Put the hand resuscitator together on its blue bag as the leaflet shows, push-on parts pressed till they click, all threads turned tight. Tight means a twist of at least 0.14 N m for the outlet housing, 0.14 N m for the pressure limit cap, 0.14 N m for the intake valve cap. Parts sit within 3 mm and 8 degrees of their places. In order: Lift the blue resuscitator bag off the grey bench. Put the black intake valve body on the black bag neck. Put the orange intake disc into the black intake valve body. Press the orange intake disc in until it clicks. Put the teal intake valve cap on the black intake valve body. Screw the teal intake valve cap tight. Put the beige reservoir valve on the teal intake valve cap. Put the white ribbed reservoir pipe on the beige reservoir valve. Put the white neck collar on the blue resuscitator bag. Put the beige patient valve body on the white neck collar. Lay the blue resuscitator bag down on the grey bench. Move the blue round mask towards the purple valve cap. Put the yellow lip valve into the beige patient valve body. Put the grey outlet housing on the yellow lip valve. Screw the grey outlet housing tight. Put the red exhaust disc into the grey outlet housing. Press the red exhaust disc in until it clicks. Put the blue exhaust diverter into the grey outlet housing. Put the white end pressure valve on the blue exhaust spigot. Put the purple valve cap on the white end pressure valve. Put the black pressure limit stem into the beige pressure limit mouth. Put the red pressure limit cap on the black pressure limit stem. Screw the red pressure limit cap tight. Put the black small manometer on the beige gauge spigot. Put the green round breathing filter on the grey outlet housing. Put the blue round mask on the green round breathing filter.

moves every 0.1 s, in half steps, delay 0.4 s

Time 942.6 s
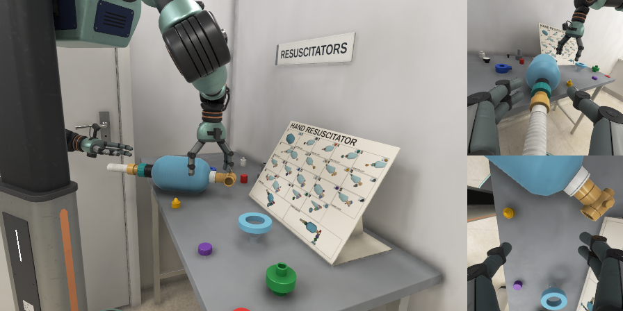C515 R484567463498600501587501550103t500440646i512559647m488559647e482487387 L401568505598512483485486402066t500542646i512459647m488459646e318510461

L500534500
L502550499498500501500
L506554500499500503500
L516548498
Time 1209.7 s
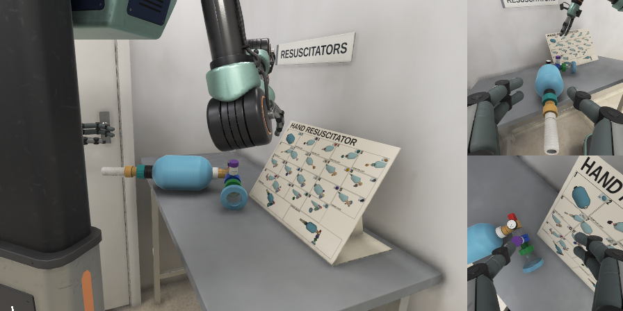C515 R522535471515588545595500468088t500446646i512552646m488552647e503517373 L392552494599513509506518402065t500542645i512459646m488459646e320500423

hold
hold
hold
hold
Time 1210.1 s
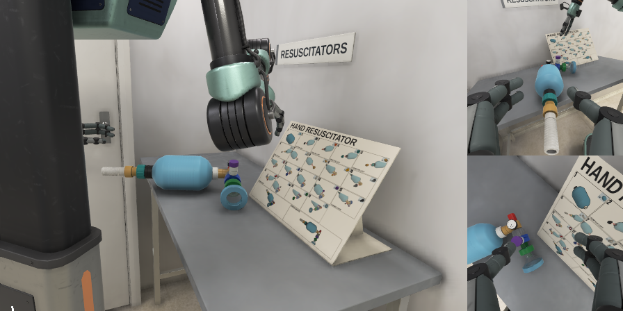C515 R522535471515588545595500468088t500446646i512552646m488552647e503517373 L392552494599513509506518402065t500542645i512459646m488459646e320500423

done
